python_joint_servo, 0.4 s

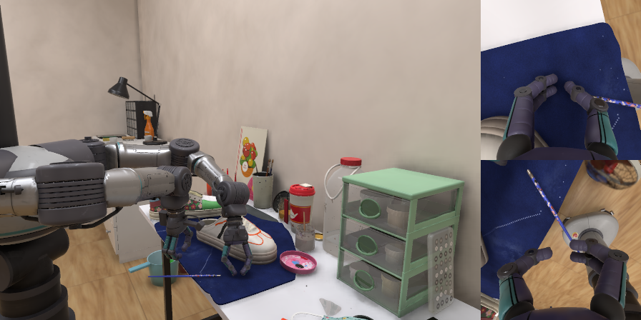R joints 95 -9 80 77 97 75 5, 299 111 59, 3 9 -100, -16 -98 -9, 17, tips 0 -14 84, 8 14 85, -8 14 85. L joints 90 43 73 84 106 49 -122, 421 142 21, 19 -41 -89, -91 -42 0, 8, tips 0 10 96, 8 -9 97, -8 -9 97. Torso joints 166. Camera 581 -461 388, -25 95 -18, 97 25 0
right.servo_j([1.665, -0.165, 1.388, 1.348, 1.687, 1.310, 0.087])
right.gripper.move(0.017)
right.move_thumb(0.000, -0.014, 0.084)
right.move_index(0.008, 0.014, 0.085)
right.move_middle(-0.008, 0.014, 0.085)
left.servo_j([1.568, 0.758, 1.273, 1.473, 1.844, 0.853, -2.121])
left.gripper.move(0.008)
left.move_thumb(0.000, 0.010, 0.096)
left.move_index(0.008, -0.009, 0.097)
left.move_middle(-0.008, -0.009, 0.097)
torso.move(0.166)

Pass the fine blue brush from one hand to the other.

right.servo_j([1.562, -0.361, 1.380, 0.885, 1.732, 1.368, -0.287])
left.servo_j([1.535, 0.747, 1.272, 1.447, 1.848, 0.828, -2.143])
left.move_thumb(0.000, 0.010, 0.097)
